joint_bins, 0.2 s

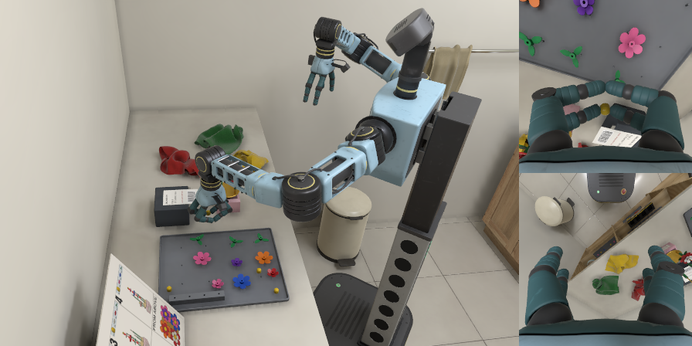R joints 99 24 -63 110 109 -115 2, 345 -51 1189, 0 0 -100, 0 100 0, 112, tips 19 -66 131, 19 66 131, -19 66 131, -19 -66 131. L joints 68 85 -76 99 -94 82 75, 425 465 942, 1 1 -100, 49 87 1, 0, tips 19 7 109, 19 -7 109, -19 -13 109, -19 13 109. Torso joints 733. Base. Camera -180 1256 1855, 40 -70 -59, -85 -53 6

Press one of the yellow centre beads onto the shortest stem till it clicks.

128 128 128 128 128 128 128 255 128 128 128 128 128 128 128 128 128 128 128 128 133 119 136 148 127 143 178 0 128 128 128 128 128 128 128 128 128 128 128 128 128 128 128 128
